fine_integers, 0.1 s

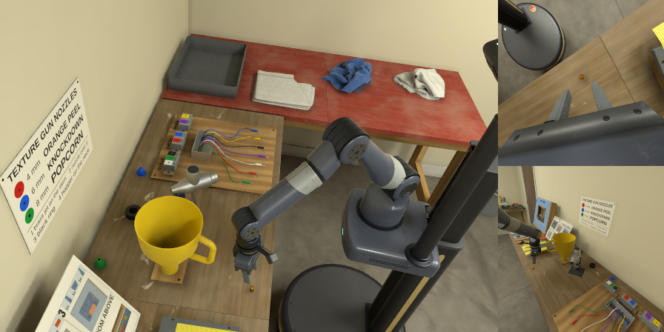R 453 338 90, -15 2 -99, 19 98 -1, 41. Base. Camera 430 1049 1186, 7 -73 -68, -98 -19 10
45267,33788,8965,-2802,-29723,-84,4147,0,0,0

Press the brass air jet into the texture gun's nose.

45291,34627,8080,-2944,-29756,-221,4147,1,0,0
